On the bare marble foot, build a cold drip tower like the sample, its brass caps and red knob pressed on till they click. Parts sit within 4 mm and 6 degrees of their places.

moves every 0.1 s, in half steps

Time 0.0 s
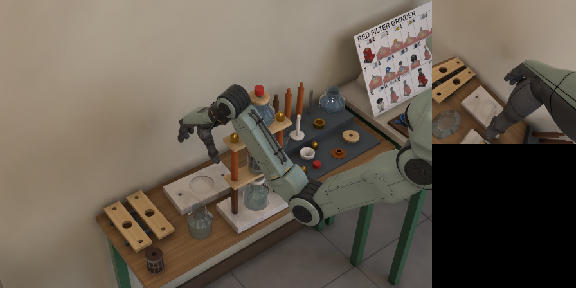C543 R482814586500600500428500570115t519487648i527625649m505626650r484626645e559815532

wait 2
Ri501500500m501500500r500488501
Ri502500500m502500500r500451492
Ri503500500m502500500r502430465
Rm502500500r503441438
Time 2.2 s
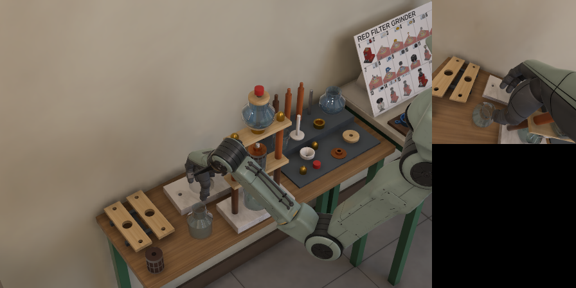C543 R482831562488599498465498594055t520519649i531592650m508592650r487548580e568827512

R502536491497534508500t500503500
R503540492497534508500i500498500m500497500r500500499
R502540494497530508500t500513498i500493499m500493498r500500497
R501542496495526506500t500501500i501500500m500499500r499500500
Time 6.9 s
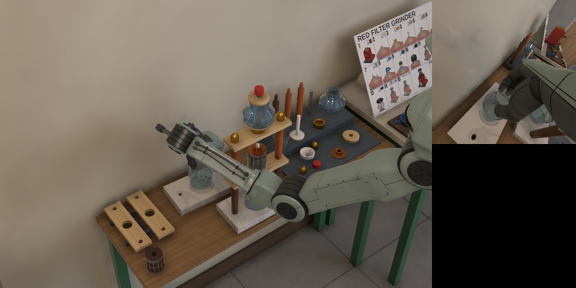C543 R481842601485598516570499572035t519529649i531582650m507584650r486551567e546807529

hold
R500500500498500499500
R500502500496500499500
R500504500
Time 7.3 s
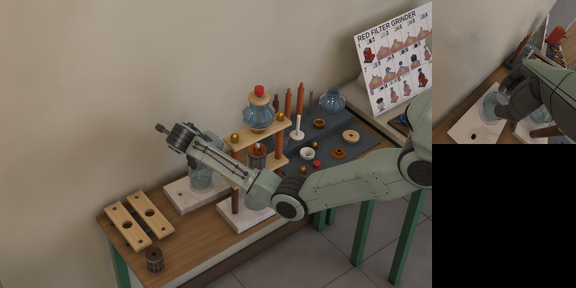C543 R481843601485598514570500572035t519529649i531582650m507584650r486551567e546806529

R502508501
R500510500
R501510498
R501508498
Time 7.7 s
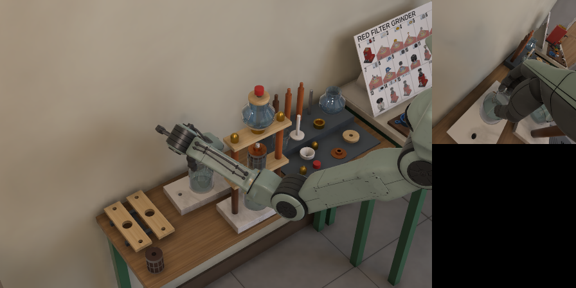C543 R481845601485598514570500572035t519529649i531582650m507584650r486551567e546806529

R500510500
R500508500
hold
hold
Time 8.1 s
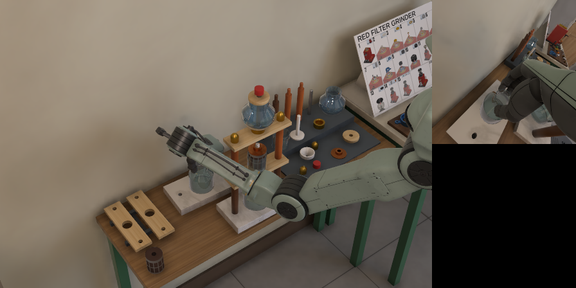C543 R481846601485598514570500572035t519529649i531582650m507584649r486551567e547807529

Rt502515497i499492498m500493498
R500500500t500503500i500499500m500499500
Rt500499500i500501500m500501500
hold
Ri500501500m500501500
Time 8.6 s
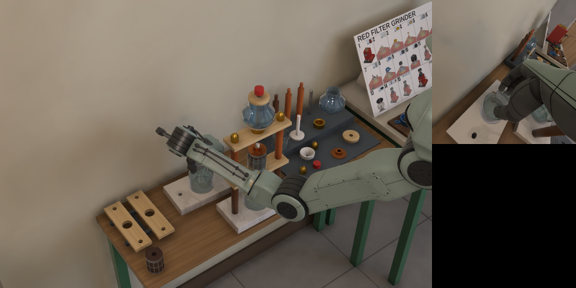C543 R481846601485598514570500572039t519527649i531584650m507585650r486551567e547807529

Rt500500499i500501500m500501500
Rt500497500i500504500m500504500
R500498500t500492500i500508500m500508500r500498505
R500494500t500491500i500509500m500509500r501497508
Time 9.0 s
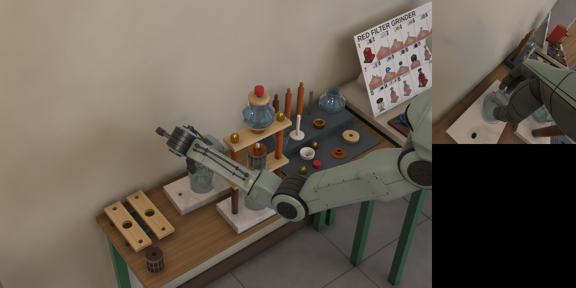C543 R481846601485598514570500572050t519522649i531590650m507591650r486550570e547807529

R500486500t500494500m501505500r501497508
R500464500r500499507
R502440501r500500505
R510418507503492500500
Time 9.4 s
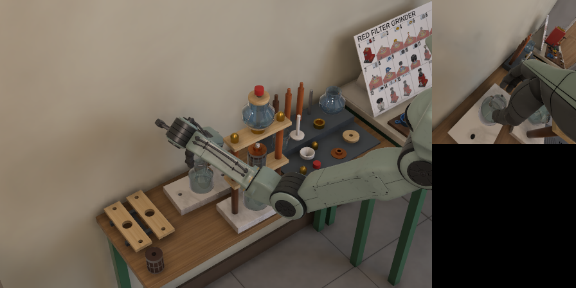C543 R482836601485598514569500573058t519517649i531594650m508594650r486548579e545805530

R520404513508484499500
R527398518511480498500
R531398519511478498500
R533400520513476500500
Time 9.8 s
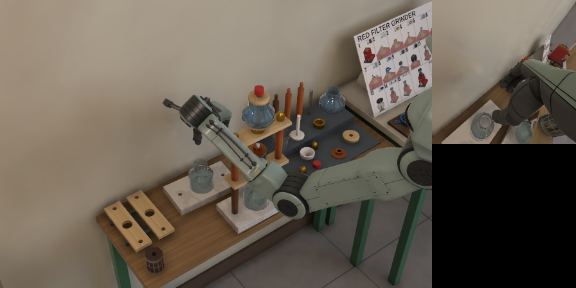C543 R487816605483597519558495581058t519517649i531594650m508594650r487548579e547806531

R531400521513476500500
R531400521513476500500
R531398521513474500500
R534400521511474498500
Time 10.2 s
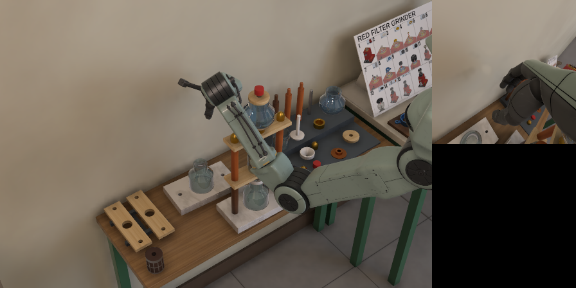C543 R494791610478594525539485591058t519517649i531594650m508594650r487548579e549806535

R537402521511474498500
R543414520513470500500
R547428521513466500500
R551446519508466499500
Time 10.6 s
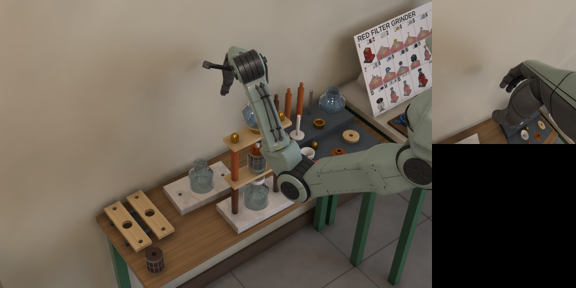C543 R504773615473592527516477596058t519517649i531594650m508594650r487548579e551803542

R554466516507464498500
R555486514506464499500
R554500511504464498500
R556514510502464497500
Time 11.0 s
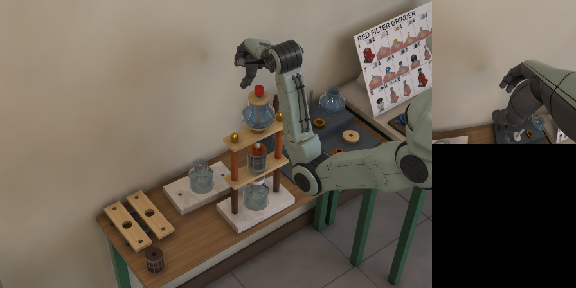C543 R516770617468592522488473595058t519518649i531594650m508594650r487548579e562806551

R556524510501464498500
R556532510501464498500
R557536508500464497500
R555536507500464497500
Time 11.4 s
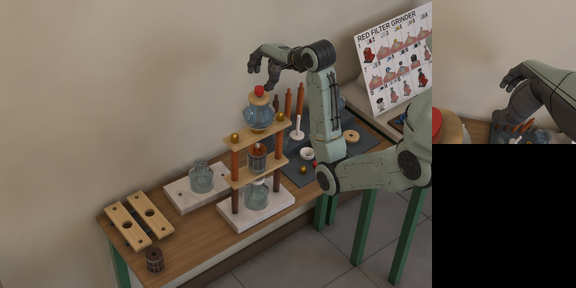C543 R527777619465593515465472589058t519518649i531594650m508594650r487548579e578812555

R555536507500464497500
R554540508500464497500
R551542509500464497500
R547546511501464496500
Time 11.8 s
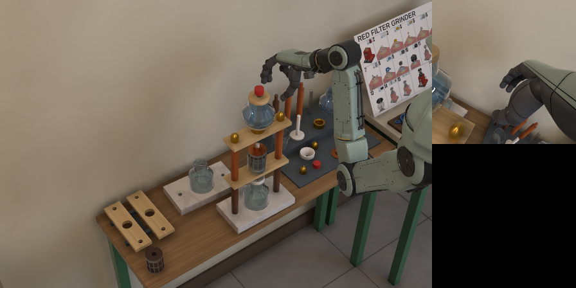C543 R540787620465594505438473574058t519518649i531594650m508594650r487548579e593816556

R546548512502464494500
R543552513502464494500
R540556513503464492500
R536560515504464491500
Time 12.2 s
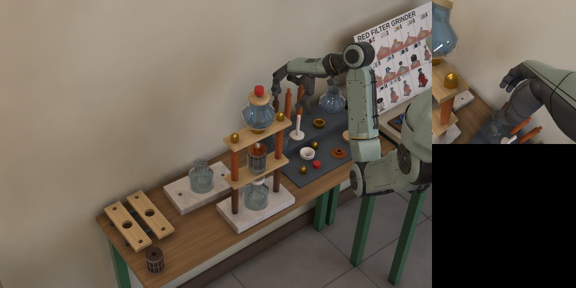C543 R550799623470595498418475552058t519518649i531594650m508594650r487548579e602817557

R532564517504466491500
R528568519504466491500
R525572519506466489500
R524574521507466488500
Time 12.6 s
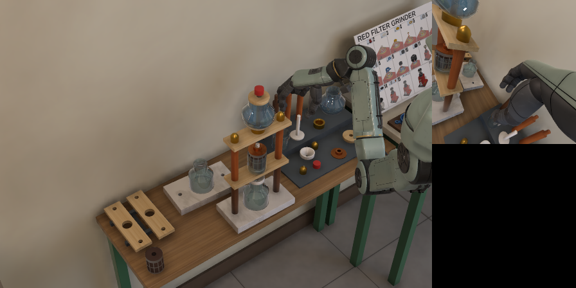C543 R556815627478597495406480528058t519518649i531594650m508594650r487548579e606817558

R523576520507466488500
R523574520507466488500
R523574520508466489500
R523576520507466490500
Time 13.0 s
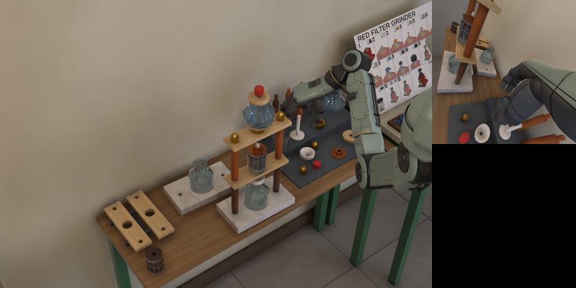C543 R561830631487599495401487504058t519518649i531594650m508594650r487548579e606814561

R523576520506466489500
R521574521508466489500
R523574520508466489500
R523576520507466490500
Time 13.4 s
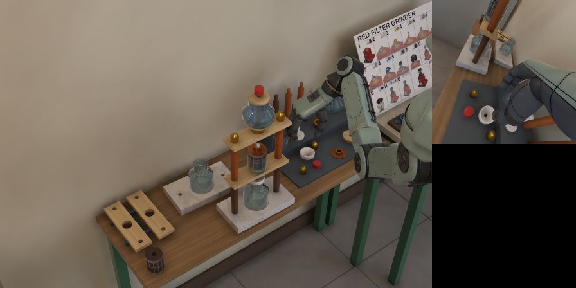C543 R567849636496600497404496474058t519518649i531594650m508594650r487548579e606810566

R519574517506468492500
R513560512505478494500
R506544505504490495500
R502524501
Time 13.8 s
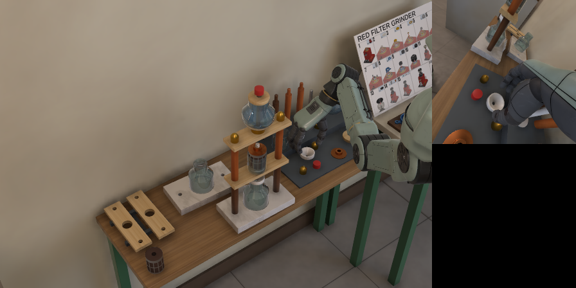C543 R570862638501600499408500460058t519518649i531594650m508594650r487548579e605805570

hold
hold
hold
hold
R498516499
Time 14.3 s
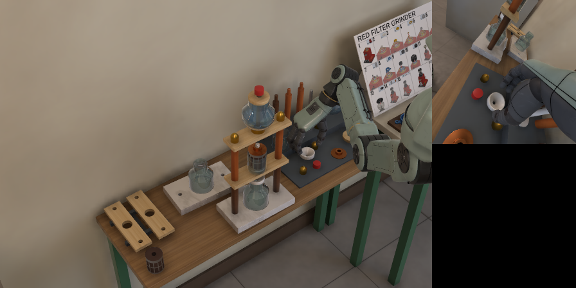C543 R570862638501600500408501461058t519518649i531594650m508594650r487548579e605806570

R500534497500500503500
R500536497
R500528500
R500516500
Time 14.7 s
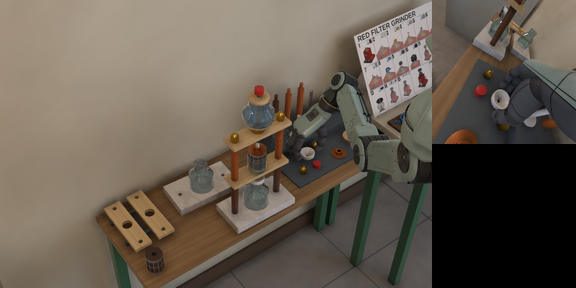C543 R570869638499600500408499461058t519518649i531594650m508594650r487548579e605806570

hold
hold
Rt500502500i500498500m500498500
Rt500505500i500495500m500495500
Rt500505500i500494500
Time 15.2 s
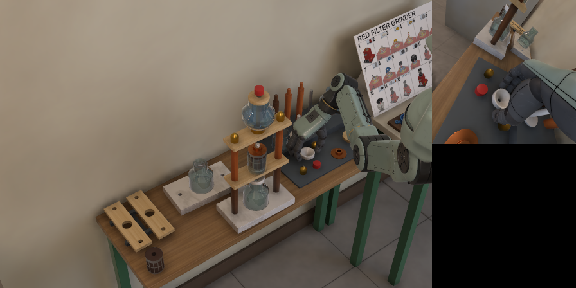C543 R570869638499600500408499461054t519519649i531592650m508592650r487548579e605806570

Rt500505500i500494500m500495500
Rt500504500i500494500m500495500
Rt500504500i500494500m500495500
Rt500500499i500499500m500499500
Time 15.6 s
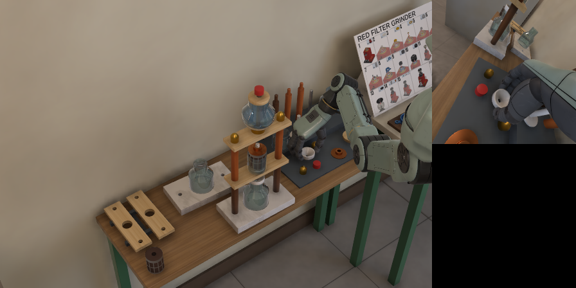C543 R570869638499600500408499461045t519523649i531586650m508587650r487548579e605806570

Rt500506499i499497499m500498499r500500499
Rt501513498i499495498m500496498r500500497
Rt501516497i499493498m499494498r500500496
R500498500
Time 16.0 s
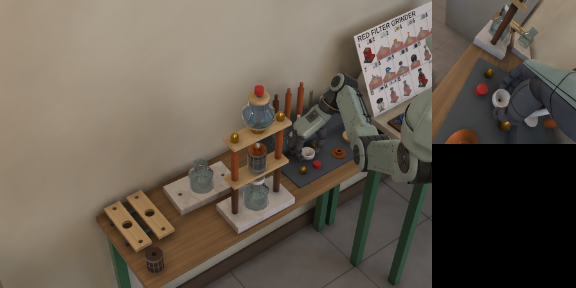C543 R570869638499600500408499461042t519524648i531585650m508586649r487548577e605806570

R500488500t501515498i499492499m500493499r500500497
R500482500r500500497
R500488500m500493498r500500497
Rt501515497r500501497
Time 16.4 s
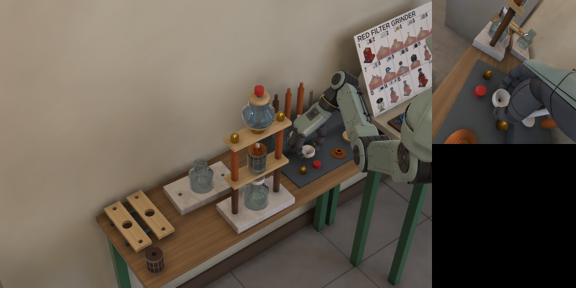C543 R570867638499600500408500461042t519525649i531585650m508586650r487548573e605806569

R500498500
Rr500501497
hold
R500494500m500493498r500501497
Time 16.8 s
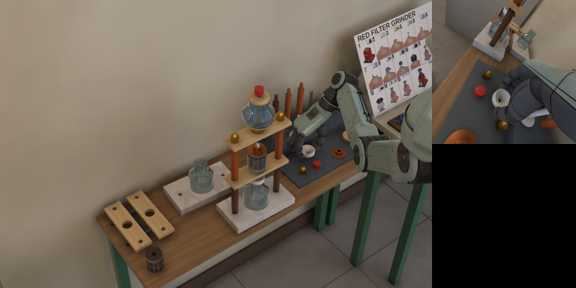C543 R570867638499600500408499461042t519525649i531585650m508586650r487550569e605806570

R500484500e500486500
R500474500e500472500
R500466500r500501499e500462500
R500458497e500460500
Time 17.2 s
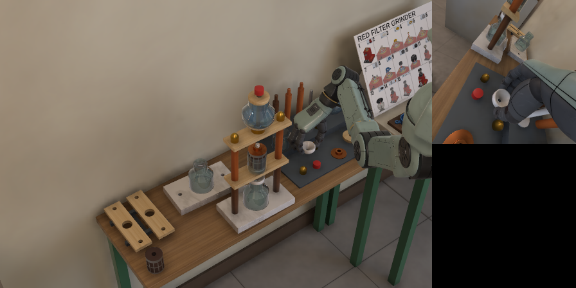C543 R570861638499600500408499461042t519525649i531585650m508586650r487551567e605801570

R498450499e500458500
R500450500e500458500
R500456500e500458500
R500456500e500458500
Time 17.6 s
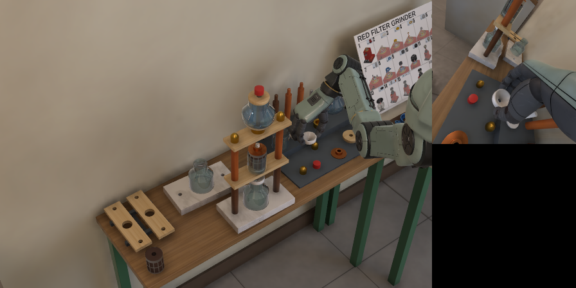C543 R570851638499600500408500461042t519525649i531585650m508586650r486551567e605791569

R500456500e500458500
R500460500e500458500
R500462500e500458500
R500458500e500460500
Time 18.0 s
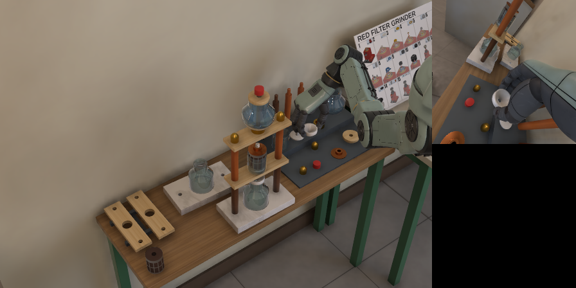C543 R570841638499600500408499461042t519525649i531585650m508586650r487551567e605782569

R500460500e500462500
R501464498e500462500
R500462500e500460500
R500458500e500460500
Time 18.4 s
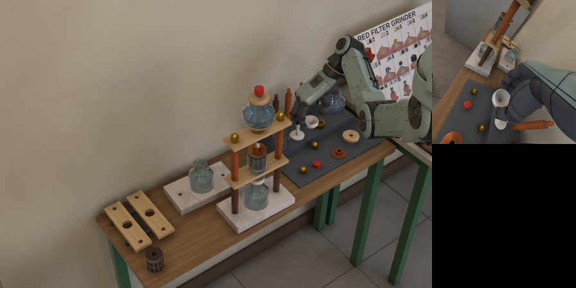C543 R570833638499600500408500461042t519525649i531585650m508586650r487551567e605773569

R500458500e500460500
R500460500e500460500
R500462500e500460500
R498462499e500460500
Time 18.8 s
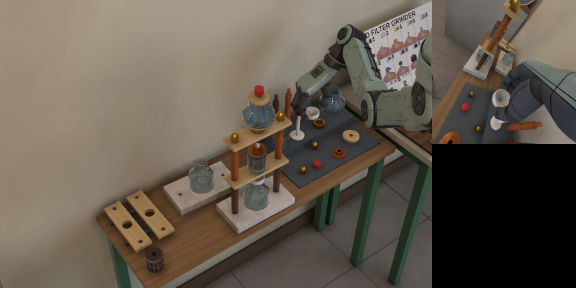C543 R570824638499600500408500461042t519525649i531585650m508586650r487551567e605764570

R498460499e500460500
R500460500e500460500
R501460498e500460500
R501466498e500458500
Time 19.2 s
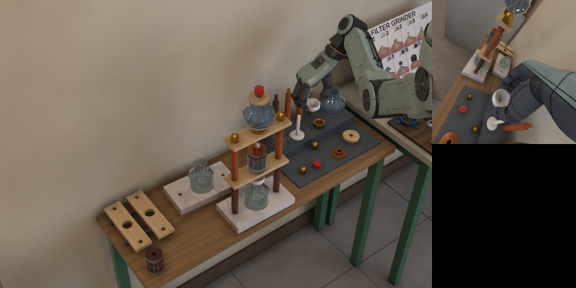C543 R570815638499600500408500461042t519525649i531585650m508586650r487551567e605755569

R500478500e499464502
R500488500e499480502
hold
hold
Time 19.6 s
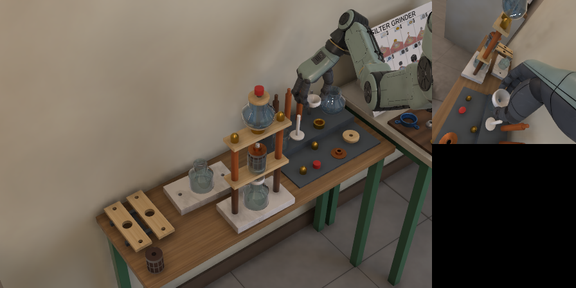C543 R570812638500600500408500461042t519525649i531585650m508586650r486551567e605750569

R482490497496514499500
R463482492490528500500
R456480489488534499500
R456480492488534499500
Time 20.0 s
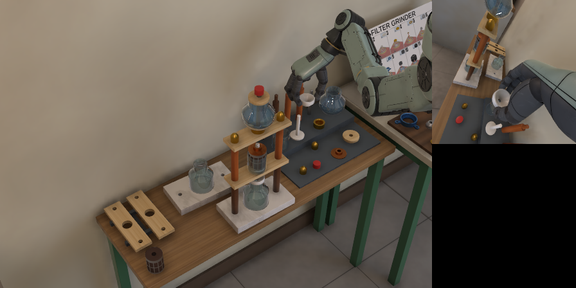C543 R563809636500600494403498477042t519525649i531585650m508586650r487551567e603753567

R457482490487534500500
R457482490489534502500
R457482490490534500500
R457480490490536500500
